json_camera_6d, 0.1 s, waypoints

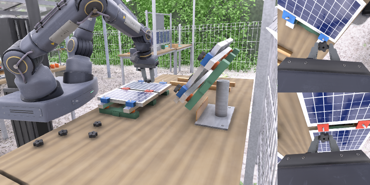R 51 -65 1021, 18 85 49, -87 -10 48, 30. L 12 -143 1227, 6 96 29, -100 4 6, 31. Base. Camera 362, -5 -96 -29
{"right": {"position": [0.051, -0.065, 1.021], "rotation": [-0.456, 0.517, -0.724, -0.872, -0.096, 0.480], "gripper": 0.030}, "left": {"position": [0.012, -0.143, 1.227], "rotation": [-0.046, 0.290, -0.956, -0.997, 0.040, 0.060], "gripper": 0.031}, "base": [0.000, 0.000, 0.000]}

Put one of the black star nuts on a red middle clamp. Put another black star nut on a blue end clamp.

{"right": {"position": [0.053, -0.044, 1.027], "rotation": [-0.450, 0.520, -0.726, -0.875, -0.095, 0.475], "gripper": 0.000}, "left": {"position": [0.014, -0.115, 1.235], "rotation": [-0.049, 0.288, -0.956, -0.997, 0.041, 0.063], "gripper": 0.000}, "base": [0.000, -0.001, 0.000]}
